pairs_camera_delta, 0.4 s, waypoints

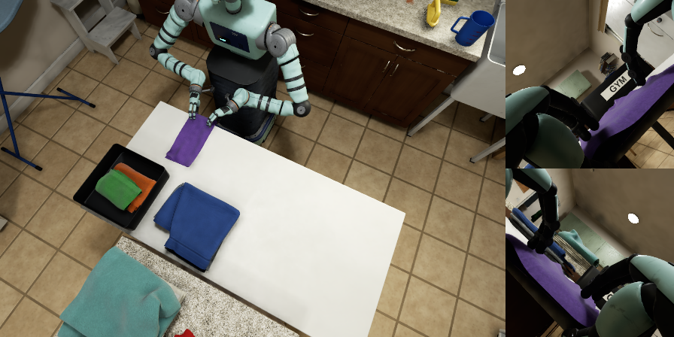R -286 -258 1410, -7 93 36, -10 35 -93, 40, tips 13 16 104, 18 64 106, 4 73 105. L -199 -216 1393, -56 70 45, 47 -18 86, 36, tips 13 -14 105, 18 -63 106, 3 -61 105. Base. Camera 2014, 1 -37 -93

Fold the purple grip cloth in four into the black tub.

R: position x=+1 y=-3 z=-4 rotation rx=-0.8 ry=+0.0 rz=+0.0 grip=-8 thumb thumb_x=+0 thumb_y=+4 thumb_z=+0 index index_x=+0 index_y=-10 index_z=+0 middle middle_x=+0 middle_y=+0 middle_z=+0 | L: position x=+0 y=-3 z=-3 rotation rx=-0.6 ry=-0.8 rz=+0.3 grip=-15 thumb thumb_x=+0 thumb_y=-7 thumb_z=+0 index index_x=+0 index_y=+9 index_z=+0 middle middle_x=+0 middle_y=+8 middle_z=+0 | base forward=+0 left=+0 turn_left=+0.0
